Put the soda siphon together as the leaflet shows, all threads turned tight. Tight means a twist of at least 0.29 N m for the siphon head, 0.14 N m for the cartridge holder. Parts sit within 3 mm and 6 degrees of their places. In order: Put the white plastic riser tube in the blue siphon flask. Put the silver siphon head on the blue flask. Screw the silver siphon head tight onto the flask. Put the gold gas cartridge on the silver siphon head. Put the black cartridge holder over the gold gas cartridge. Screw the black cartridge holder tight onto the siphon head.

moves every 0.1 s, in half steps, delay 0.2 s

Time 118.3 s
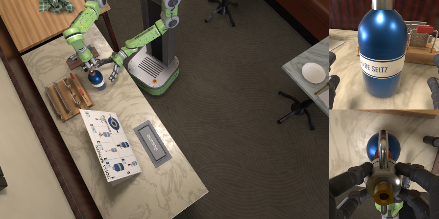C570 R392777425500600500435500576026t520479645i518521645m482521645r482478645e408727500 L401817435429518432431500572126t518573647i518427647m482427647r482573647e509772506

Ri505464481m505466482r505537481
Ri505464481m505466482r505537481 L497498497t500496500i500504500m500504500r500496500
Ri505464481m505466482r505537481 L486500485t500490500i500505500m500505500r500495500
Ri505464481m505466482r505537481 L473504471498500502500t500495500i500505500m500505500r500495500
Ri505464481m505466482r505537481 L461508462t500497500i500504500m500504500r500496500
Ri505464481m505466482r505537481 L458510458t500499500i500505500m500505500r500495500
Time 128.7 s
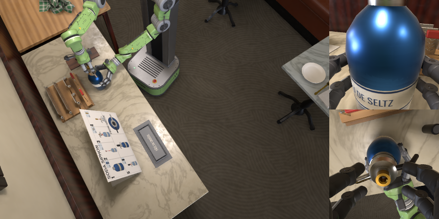C570 R389779423500600500454500589050t519467647i518533647m482533646r482467647e407725498 L390819424429517432431500572082t518549647i518451647m482451647r482550647e495773499

R500496502500390500500
R500496502500390500500e499488496
R501502504500398500500
R500516502500426500500
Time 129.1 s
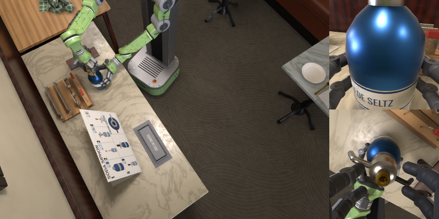C570 R389779423501600500402500517050t519467647i518533647m482533646r482467647e407720498 L390819424429517432431500572082t518549647i518451647m482451647r482550647e495772499

R500532502500456500500t500503500i500497500m500498501r500503500
R501540504498480500500t500509500i500491500m500492501r500509500
R501536504t500511500i500489500m500488500r500512500
R501522504500498500500t500509498i500487497m500487497r500513497
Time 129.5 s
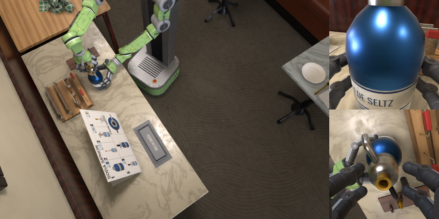C570 R389782423500600501404501472049t519468647i518532647m482533646r482467647e407720498 L390819424429517432431500572082t518549647i518451647m482451647r482550647e495772499

R498508502500498500500t500519493i500473490m500474490r500526490
R498502502500498500500t500529486i500461479m500462480r500538480
R498500502500504500500t499527488i500464482m500466483r500535483
R500500502500542500500t499529486i500460478m500463480r500538479
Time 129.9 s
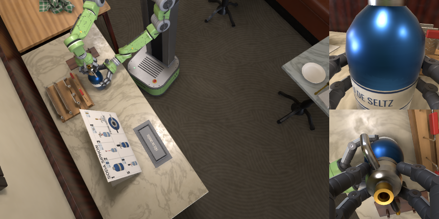C570 R389788423500600500405501468032t519475646i518524646m482523646r482477646e407723498 L390819424429517432431500572082t518549647i518451647m482451647r482550647e495772499

R500500502500582500500t499528487i500461480m500464482r500537481
R501500504500602500500t499529486i500459478m500462480r500539479
R501500504500606500500t499531484i500457475m500460477r500541476
R501500504500608500500t498531485
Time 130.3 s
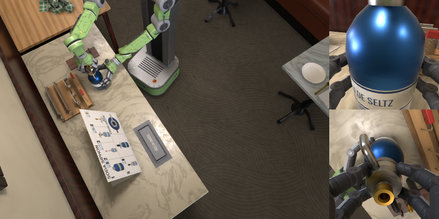C570 R389788423501600500400501507030t520477645i518523645m482522645r482479645e407725498 L390819424429517432431500572082t518549647i518451647m482451647r482550647e495772499

R500500502500606500500t498530485
R500500502500606500500
R499500504500606500500
R501500504500606500500
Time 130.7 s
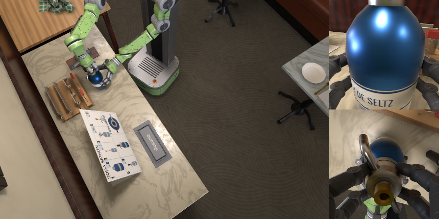C570 R389788423501600500428501569029t520478645i518522645m482522645r482479645e407728499 L390819424429517432431500572082t518549647i518451647m482451647r482550647e495772499

R501500504500606500500
R501500504500608500500
R500500502500606500500
R500500502500606500500
